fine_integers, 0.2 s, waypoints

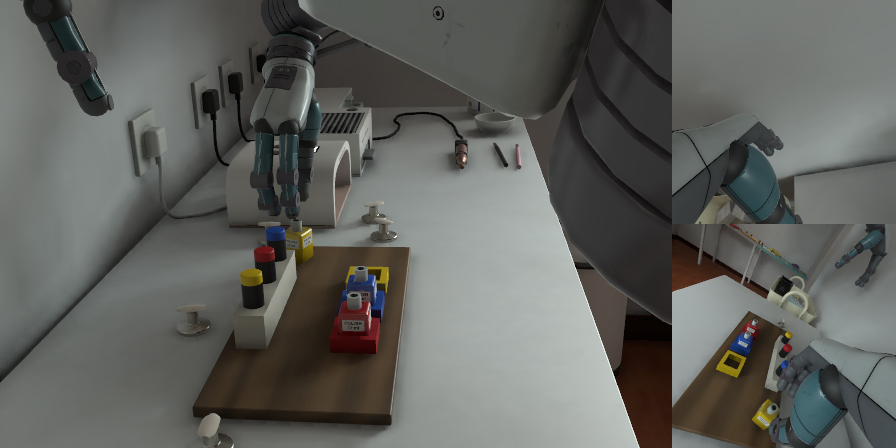R 556 -375 98, 2 3 -100, 53 85 3, 42, tips 21 27 153, 33 89 155, 9 89 154. L 819 -22 309, 0 0 -100, -100 0 0, 119, tips 22 14 152, 30 -130 154, 6 -130 154. Camera 702 543 408, -20 -91 -35, -97 23 -4
55590,-37481,9774,8549,30111,494,4157,2132,2710,15277,3339,8910,15471,882,8904,15439,81936,-2220,30941,22216,-22205,-5,11900,2156,1352,15195,2991,-12964,15358,581,-13017,15446

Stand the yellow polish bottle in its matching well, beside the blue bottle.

55383,-36980,9749,10649,29314,517,4151,2146,2686,15280,3335,8907,15474,880,8911,15435,81927,-2193,30952,22222,-22207,0,11900,2156,1352,15195,2991,-12964,15358,581,-13017,15446
